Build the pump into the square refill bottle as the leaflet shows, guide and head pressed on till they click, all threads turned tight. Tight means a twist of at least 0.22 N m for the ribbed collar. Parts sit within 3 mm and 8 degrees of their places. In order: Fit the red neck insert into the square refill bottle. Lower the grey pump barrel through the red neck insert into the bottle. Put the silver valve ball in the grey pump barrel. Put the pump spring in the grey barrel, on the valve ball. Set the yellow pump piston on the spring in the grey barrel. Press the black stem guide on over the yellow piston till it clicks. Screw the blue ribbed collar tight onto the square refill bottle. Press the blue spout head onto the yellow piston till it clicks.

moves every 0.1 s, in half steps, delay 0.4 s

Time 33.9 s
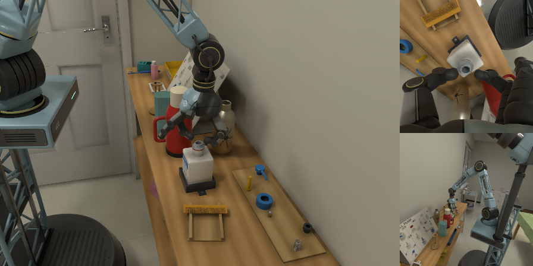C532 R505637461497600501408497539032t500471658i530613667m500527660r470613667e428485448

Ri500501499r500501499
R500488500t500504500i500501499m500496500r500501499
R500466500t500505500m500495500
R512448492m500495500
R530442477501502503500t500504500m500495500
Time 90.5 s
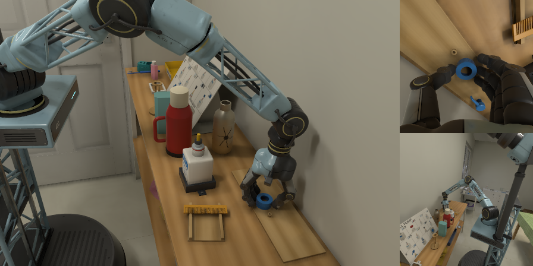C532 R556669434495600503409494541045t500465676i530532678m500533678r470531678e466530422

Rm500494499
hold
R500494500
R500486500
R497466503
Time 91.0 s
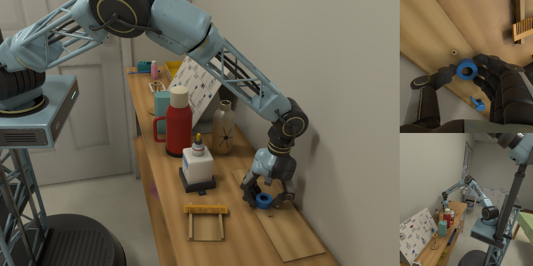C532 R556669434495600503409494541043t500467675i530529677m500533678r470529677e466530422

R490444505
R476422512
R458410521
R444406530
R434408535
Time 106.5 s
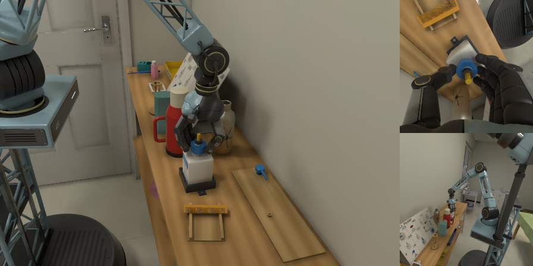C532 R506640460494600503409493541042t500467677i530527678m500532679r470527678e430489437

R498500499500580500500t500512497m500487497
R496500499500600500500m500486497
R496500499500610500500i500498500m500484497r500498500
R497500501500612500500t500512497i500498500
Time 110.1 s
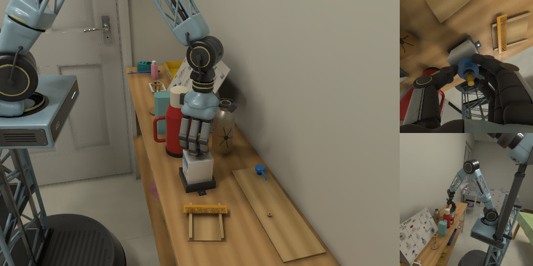C532 R505641461498600493467492406041t500471676i530519677m500535679r470521677e433487496

hold
hold
hold
hold
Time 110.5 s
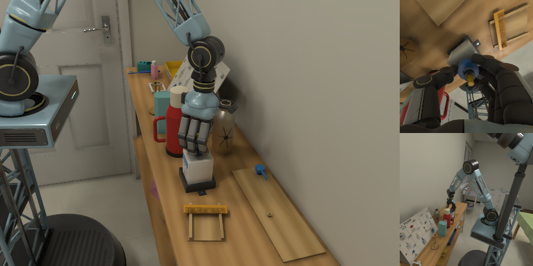C532 R506641461497600493464492407041t500471676i530518676m500535679r470521677e434488497

hold
hold
hold
hold
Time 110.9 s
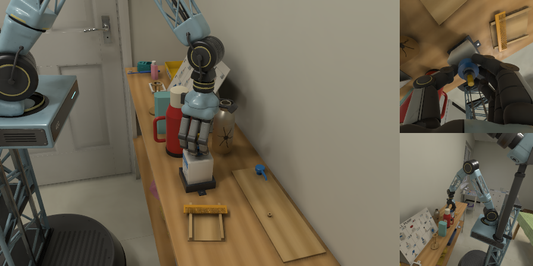C532 R506641461497600493464492407041t500471676i530519676m500535679r470521677e434488496

Rt500506499m500490498
R500500500500498500500t500499500m500499500
Ri500501500m500501500r500501500
hold
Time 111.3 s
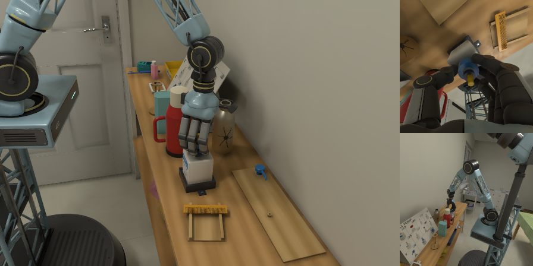C532 R506641461497600493464492407041t500471676i530519676m500535679r470521677e434488496

Rt500499500i500502500m500501500r500502500
R500496500i500502500r500502500
R498478499t500495499i500506500m500504499r500506500
R498456499t500491500i500514501m500507499r500512501
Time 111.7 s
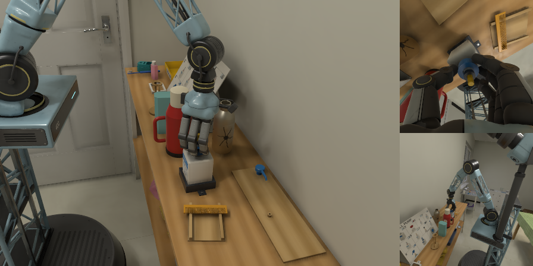C532 R506641461497600493465492407043t500470676i530519677m500536679r470521677e434487496

R498438499t500489500i500517501m500509499r500515501
R501434503i500514501m500506499r500513501
R500446500i500509501m500502500
R500462500m500498500
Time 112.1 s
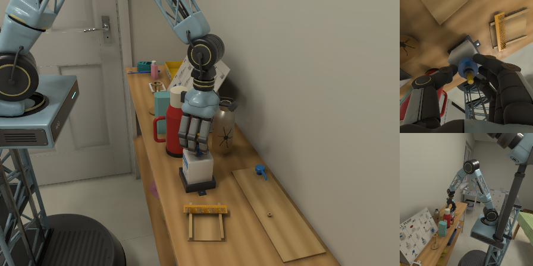C532 R506638461497600493465492407048t500467676i530523677m500539679r470525677e432487496

R500480500m500497500r500502500
Rm500497500
Rm500497500
hold
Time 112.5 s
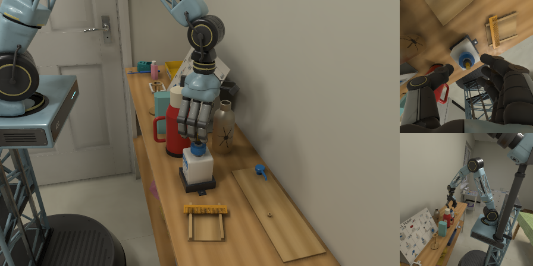C532 R505626461498600493465492407064t500458676i530539678m500545678r470539678e424482495

Rm500498500
Rt500497501i500505501m500501501r500505501
Rt500485504i500520502m500514503r500522503
Rt500467504i500551497m500532503r500550499
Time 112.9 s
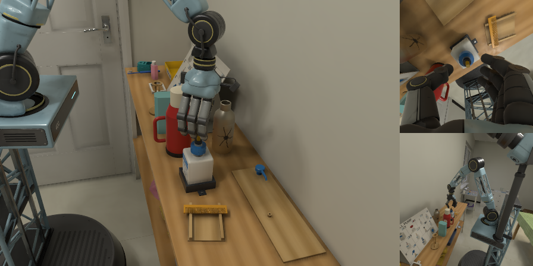C532 R506625461497600493465492407061t500458676i530540678m500542678r470540678e423481494

Rt500456500i500570485m500542500r500565488
Rt500465498m500536497r500560479
Ri500534484r500534483
Rt500487496i500518487m500509497r500516489
Rr500509492
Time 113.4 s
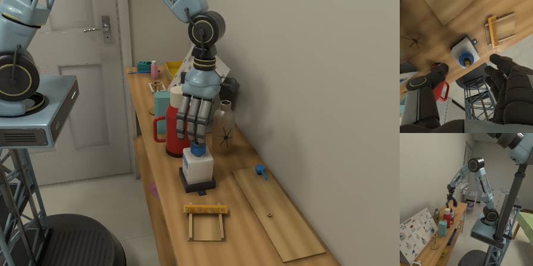C532 R506625461497600493465492407085t500446680i530560681m500554682r470561681e423481494

Rt500496498r500507494
R501488498t500501499m500497500r500505496
R501466498t500506500m500493500
R504448500502482501500t500509500m500490500
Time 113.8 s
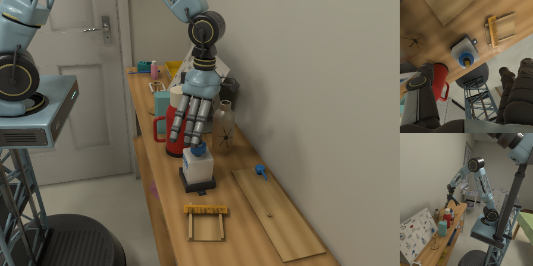C532 R506625461497600493465492407152t500412678i530618662m500589679r470618663e423481494

R512442502501452503500t500511500m500490500
R520450503501426503500t500510499m500490499
R526464503503412503500t500508499m500490499
R526476503502408505500t500507500m500489500
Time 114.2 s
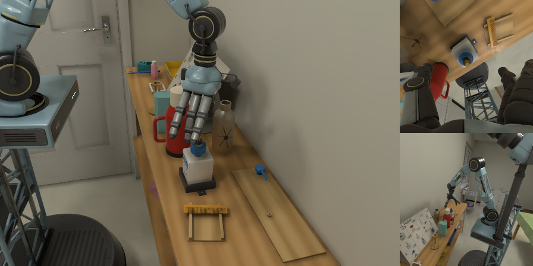C532 R506620461497600493465492407150t500412676i530624658m500585678r470625657e421480494

R531484503500406504500t500506500m500489500
R531490503500406504500t500507500m500489501
R530490505499406504500t500507499m500488500
R531494503498408506500t500508499m500488500
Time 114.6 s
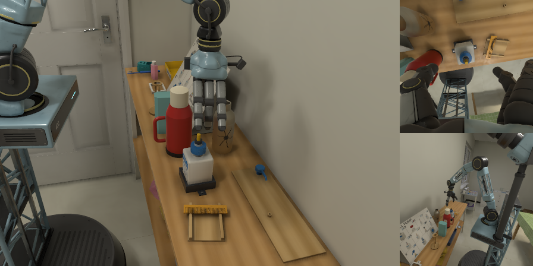C532 R510611462499600494516494402125t500423676i530624657m500572678r470625657e416478489

R532494506499408504500t500508500m500489500
R532498505497408503500t500508500m500489500
R535498504497406501500t500509500m500489500
R534500506497406503500t500510500m500488500
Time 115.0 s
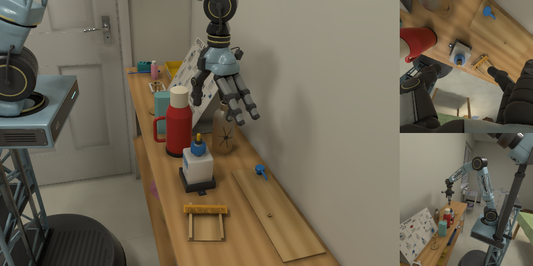C532 R516609463500600492573495432105t500431676i530624657m500559678r470625657e419478485

R537502505495406502500t500510500m500495500
R537502505496406500500t500510500m500495500
R536502507496406499500t500509500m500497500
R537502505496408499500t500510500
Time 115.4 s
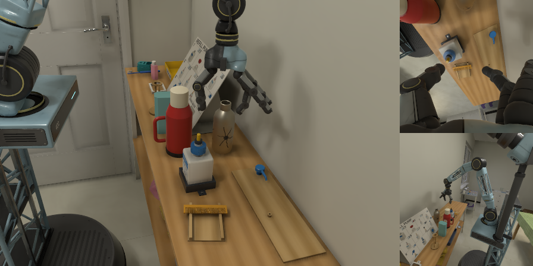C532 R522609463502600491598496483086t500438676i530624657m500547678r470625657e422479482

R537504505496410499500t500506500m500499500
R537504505496412499500i500499500m500492499r500498502
R537506505497412497500i500500499m500499500r500500501
R538506506498412495500t500504500i500501499
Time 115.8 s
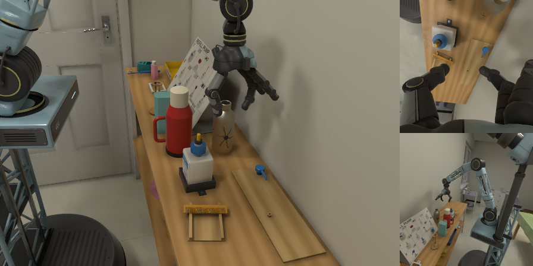C532 R530609465508599492584498554067t500450676i530624657m500540678r470625657e425480478

R538510506498412495500i500501499m500498499
R538510506498414495500t500508499i500497503m500490498r500496503
R541514505500414496500t500502500i500500501m500502500r500501499
R541518505500416496500t500501500
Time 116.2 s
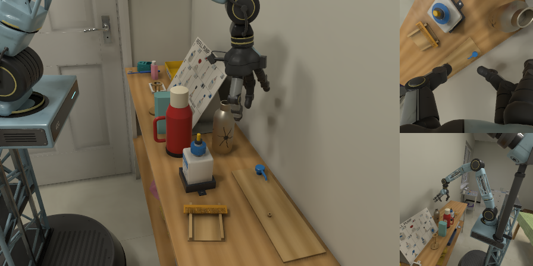C532 R538610466513599496537499593058t500454676i530623658m500536678r470625657e428482472

R541532505500416496500r500503497
R540548506501416496500r500504496
R538576506501422496500i500501499
R535600504504434495500r500503497e568562448
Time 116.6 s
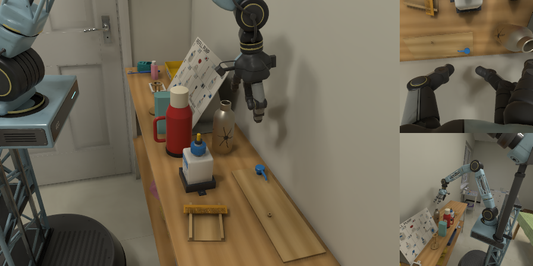C532 R546613468516599503478500598050t500460676i530624658m500533677r470620661e433485464

R526616505503450497500e569566457
R518620504501466496500
R511616500501480498500r500503497
R504608500501488498500
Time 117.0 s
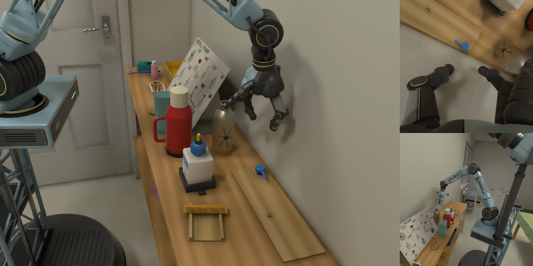C532 R554624469514598512430501571056t500459676i530623658m500538678r470621661e443493453

R504586501r500503497
R499564502r500503497
R500538500r500503497
R498524499r500503497
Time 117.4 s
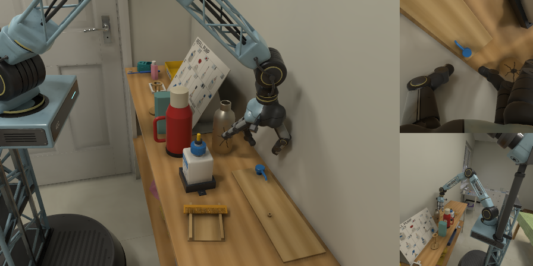C532 R557647469512598517416501554056t500459676i530623658m500538678r470619662e457507445

R501512498
Rr500505496
Rr500506495
hold
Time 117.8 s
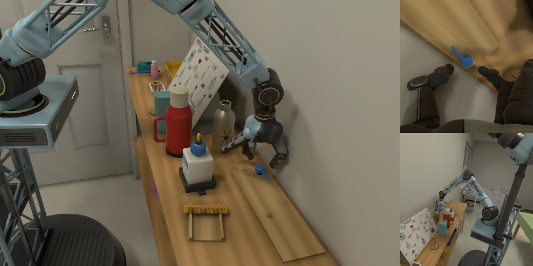C532 R557659470512598517415501552056t500459676i530623658m500538678r470617664e463514443

R500500500500498500500r500505496
Rr500505496
Rr500505496
Rr500503497
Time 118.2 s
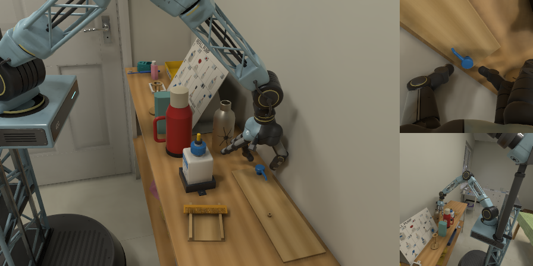C532 R557660469512598517415502552056t500459676i530623658m500538678r470618662e464515443

hold
hold
R497508501t500502500m500498500
R497518503500498500500t500505500m500495500
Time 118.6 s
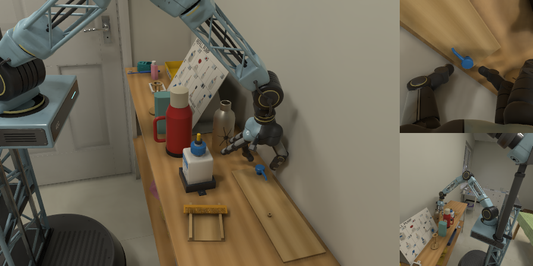C532 R557661469512598517414502552056t500459676i530623658m500538678r470622659e464515443

R499526504
R499526502t500505500m500495500
R500522500t500505500m500495500
R498516499t500505500m500495500
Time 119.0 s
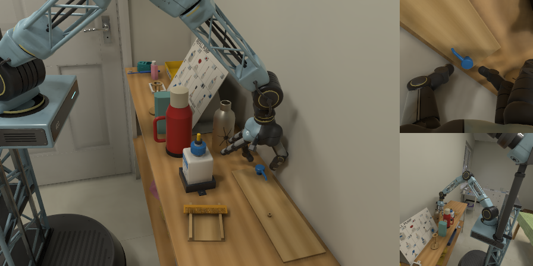C532 R557661470512598517414502552056t500459676i530623658m500538678r470624657e464515443

R500508500t500505500m500495500
Rt500505500m500495500
Rt500505500m500495500
Rt500505500m500495500
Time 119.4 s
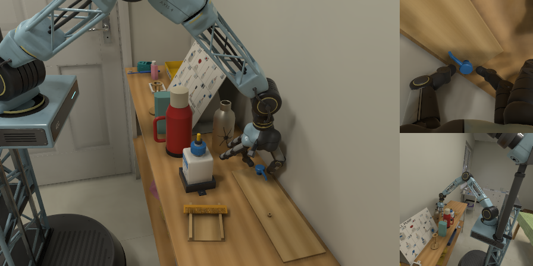C532 R557666470512598517414501551045t500464676i530623658m500532678r470624657e466518443

Rt500505500m500495500
Rt500505500m500495500
Rt500502499i500501499m500496499r500499501
Rt500504498i500497502m500492497r500493505
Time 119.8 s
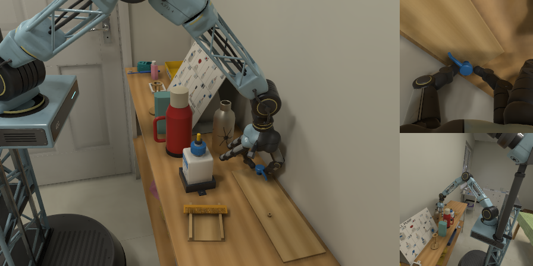C532 R557667470512598517414502551032t500471676i530623658m500526678r470624657e466519443

Rt500505498i500492506m500491497r500493506
Rt500507498i500491507m500490497r500492506
Ri500493505r500492506
R500494500t500511497i500499501m500484495r500492506
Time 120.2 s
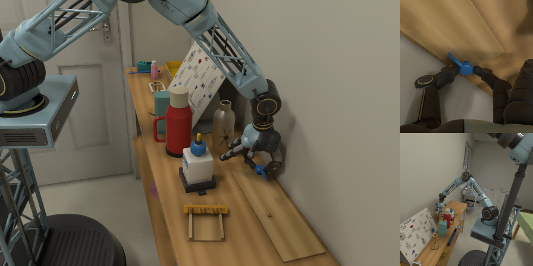C532 R557667470512598517414502551029t500473676i530623659m500524678r470624658e466518443

R500486500t500517494m500474490r500492505
R500466500t500519493i500502498m500471488r500492505
R498442499t500519493r500492505
R497414497t500519493i500499501r500492505e462452510
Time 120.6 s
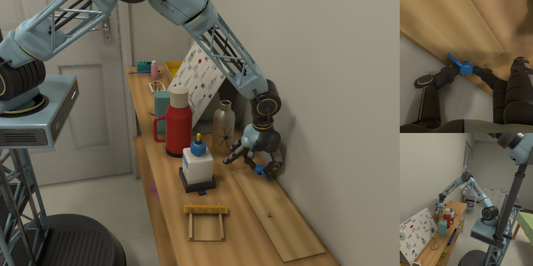C532 R557667470512598517414502551027t500473676i530608670m500524678r470614665e466519443

R493394495i500494504r500492505
R489382494500502500500i500493504r500493504
R485380490500506500500i500496502
R483382489500510500500i500499501
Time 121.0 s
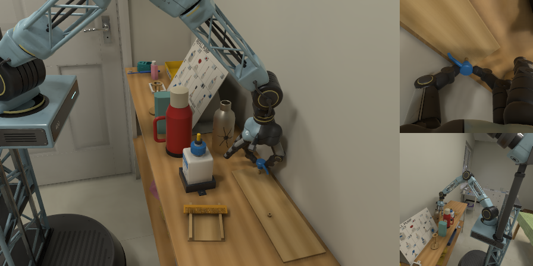C532 R557659470512598517414502551026t500474675i530609669m500523678r470605671e463515443

R481382493501514503500i500497501
R475390497501522503500
R465400498501536503500i500500499r500499500
R444424496502554501500i500498501
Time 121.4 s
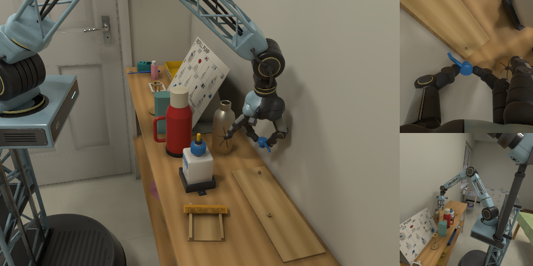C532 R555639469513598517415502552026t500474675i530603673m500523678r470598675e452503445

R423450495502574501500i500495502r500499500
R408474489501584503500i500494503r500498500
R405488486501586503500
R408498483501584503500
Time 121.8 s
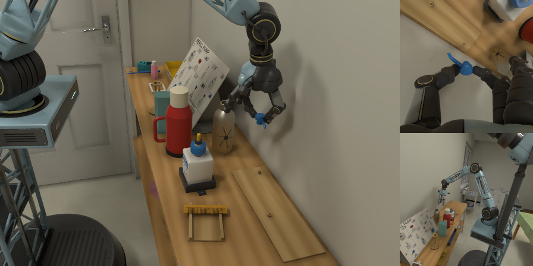C532 R549614467515598514427501569026t500474675i530601673m500523678r470596676e439491449

R411506482502580501500
R414512483502576501500
R416522484502574501500
R422532486502572501500
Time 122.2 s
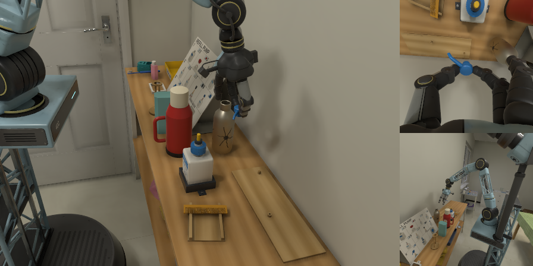C532 R534609465520598507469500595026t500474675i530596676m500523678r470594676e421479460

R440538489501554503500
R464536493501534503500
R484528496499516502500
R494520500
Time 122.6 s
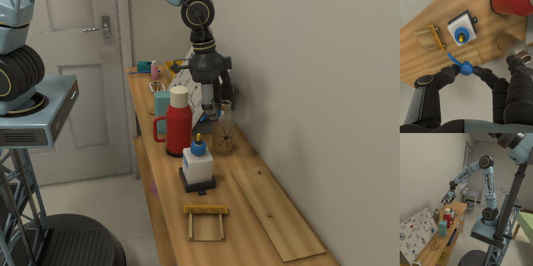C532 R514612461521598496529498596026t500474675i530596676m500523678r470594676e409474467

hold
hold
hold
R500500500
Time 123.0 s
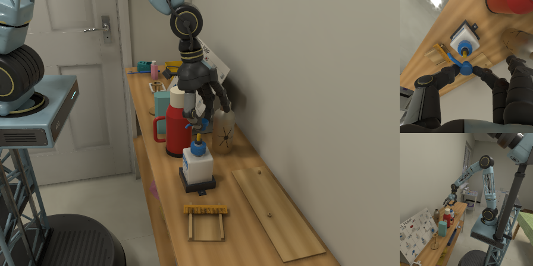C532 R508618460519598492549497587026t500474675i530596676m500523678r470594676e407473470

hold
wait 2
R500502500t500527489m500460479r500502500
R496504500t500534484m500450470
R493508502t500535483m500450469r500501500
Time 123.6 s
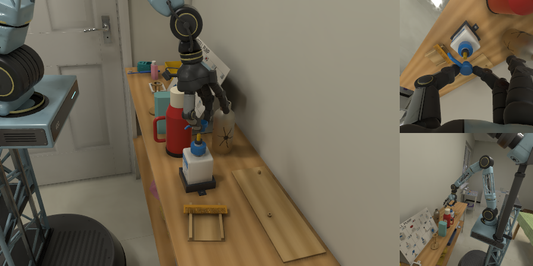C532 R507620460519598491549498587026t500474675i530596676m500523678r470594676e408473470

R491508501i500499500m500449469r500499500
R491508501
R491508501
R493508502
R497508501
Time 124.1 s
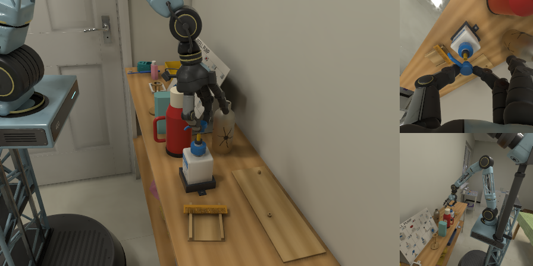C532 R507620460519598491549498587025t500475675i530596676m500523678r470596676e408473470

R500506500
R500506500
R500506500
R500506500
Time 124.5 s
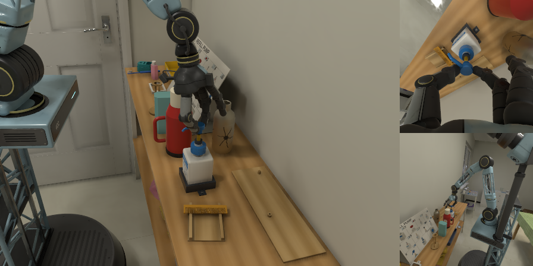C532 R505622460519598491549498587024t500475675i530595676m500523678r470595676e408473470

R500506500
R498506499
R500506500
R500500500
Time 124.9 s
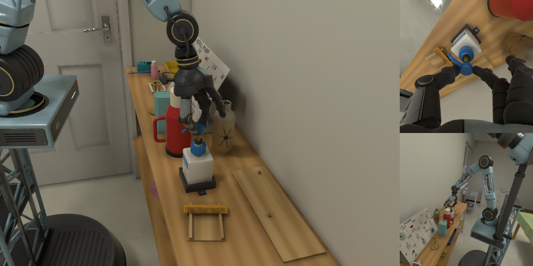C532 R505623460519598491549498587024t500475675i530595676m500523678r470595676e409474470

hold
hold
hold
hold
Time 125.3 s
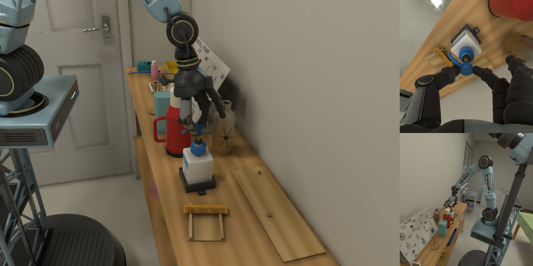C532 R505624460519598491549498587024t500475675i530595676m500523677r470595676e410474470

hold
R500502500
R500506500
R500510500
R500512500
R500514500
R500518500
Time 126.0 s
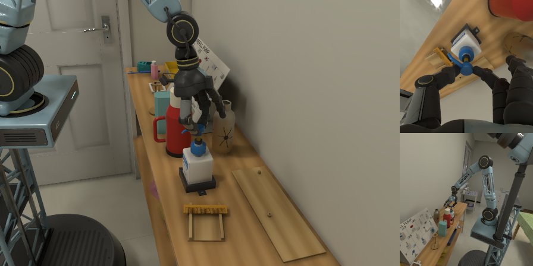C532 R505624460519598491549498587024t500475675i530595676m500523678r470595676e409474470

R500518500
R499518502
R500522500
R500524500
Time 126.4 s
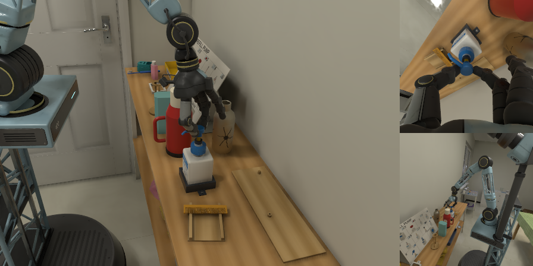C532 R505625460519598491549498587024t500476675i530595676m500523677r470595676e410474470

R500524500
R502500501500500500500
R502496501
hold
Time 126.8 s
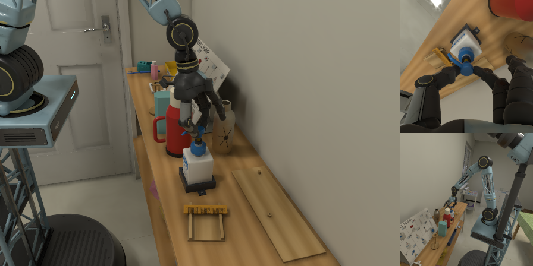C532 R505626460520598491549498587024t500476674i530595676m500523677r470595676e411474470

hold
hold
hold
hold
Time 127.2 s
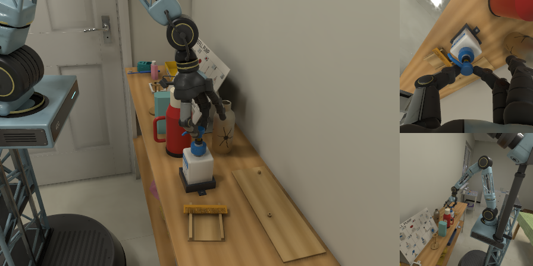C532 R505626460520598491549498587024t500476674i530595676m500523678r470595676e411474470

R498500499502492501500
R498500499502486501500
R499500497500488500500
hold
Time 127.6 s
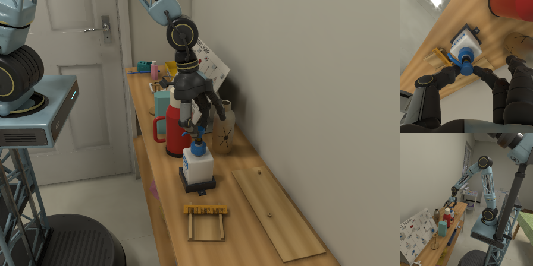C532 R505626460520598491549498587024t500476674i530595676m500523678r470595676e411474470

hold
hold
hold
hold
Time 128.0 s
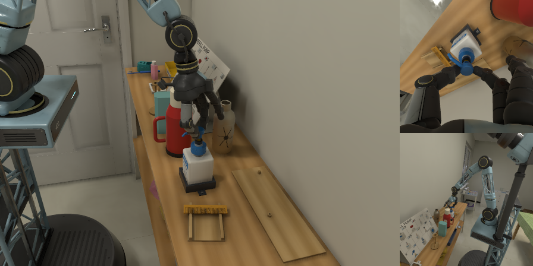C532 R505626460520598493543498590024t500476674i530595676m500523678r470595676e411474469

Rt500518493m500471488
R500500500500502500500t500499500m500499500
Rm500500501
Rm500500499
Rt500500499m500500499
R500496500t500499500
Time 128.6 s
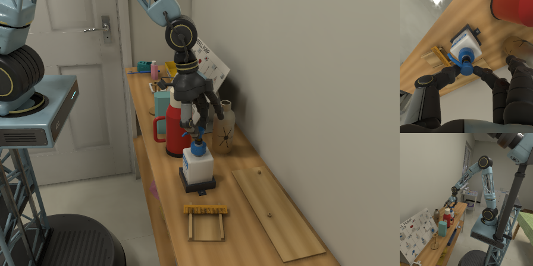C532 R505626460520598493543498590025t500476675i530595676m500524678r470595676e411474469

R500478500t500495500i500502499m500504500r500502499
R497454501t500489501i500515492m500509500r500514493
R493422502t500485501i500517491m500513500r500520489
R485402501i500517490r500517490
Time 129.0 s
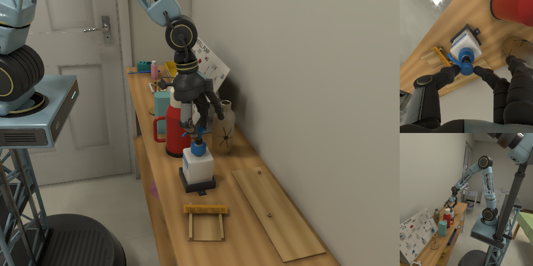C532 R505626460520598493543498590030t500473675i530595676m500526678r470595676e411474469

R468396501t500493501i500515489r500515489
R450402503t500497500i500513490r500512491
R443418504i500510492
R445434503i500506495r500505496
